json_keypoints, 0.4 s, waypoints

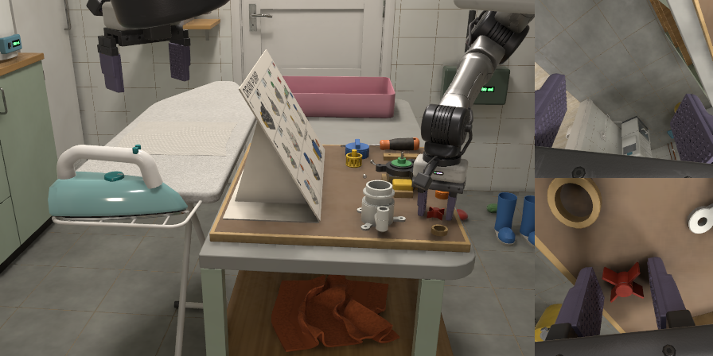R 205 -52 34, 0 1 -100, 89 46 0, 42. L 360 467 351, 0 0 -100, 0 -100 0, 94. Base. Camera -378 854 523, 72 -59 -38, -64 -77 -1
{"right": {"points": [204.8, -53.0, 154.4, 177.0, -66.3, 34.3, 232.2, -37.9, 34.4]}, "left": {"points": [360.1, 466.4, 471.1, 360.1, 409.5, 351.0, 360.0, 523.5, 351.1]}, "base": [0.0, 0.0, 0.000]}

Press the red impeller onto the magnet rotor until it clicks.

{"right": {"points": [204.3, -52.9, 153.1, 194.5, -57.5, 33.1, 214.2, -47.4, 33.1]}, "left": {"points": [360.3, 466.2, 470.9, 360.3, 409.2, 350.9, 360.2, 523.2, 350.9]}, "base": [-0.1, 0.0, 0.000]}
